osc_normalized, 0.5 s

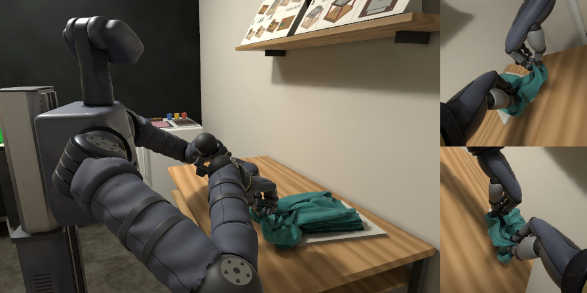R 458 -75 922, 28 9 -95, 76 58 28, 0, tips 15 39 124, 22 49 125, 5 50 126, -12 47 122, -28 49 110. L 463 20 918, 29 -8 -95, -78 55 -29, 0, tips 15 -45 125, 22 -55 127, 5 -44 124, -13 -46 122, -28 -48 109. Base. Camera 204 -758 1300, 19 95 -26, 98 -20 -1

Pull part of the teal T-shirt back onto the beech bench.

[-0.115, 0.127, -0.241, -0.003, 0.021, 0.001, 1.00, 0.000, 0.000, 0.000, 0.000, 0.000, 0.000, 0.000, 0.000, 0.000, 0.000, 0.000, 0.000, 0.000, 0.000, 0.000, -0.111, 0.133, -0.233, -0.006, 0.023, 0.000, 1.00, 0.000, 0.000, 0.000, 0.000, 0.000, 0.000, 0.000, 0.000, 0.000, 0.000, 0.000, 0.000, 0.000, 0.000, 0.000, 0.000, 0.000, 0.000]
